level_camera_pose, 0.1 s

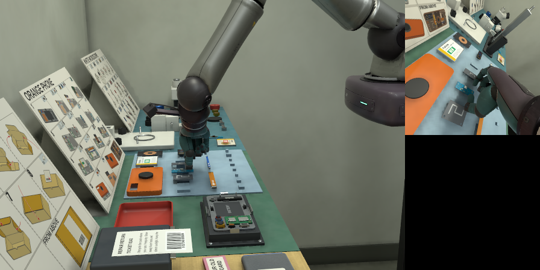R -44 386 1146, 0 100 -2, -6 2 100, 12, tips 18 28 106, 18 67 107, 6 44 74, -10 40 66, -22 39 60. Base. Camera 406, -1 25 97, 100 2 0
R489597536500600498494502600012t500500500i500500500m500500500r500500500l500500500 B500500500

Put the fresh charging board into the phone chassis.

R489599536500600498494502600013
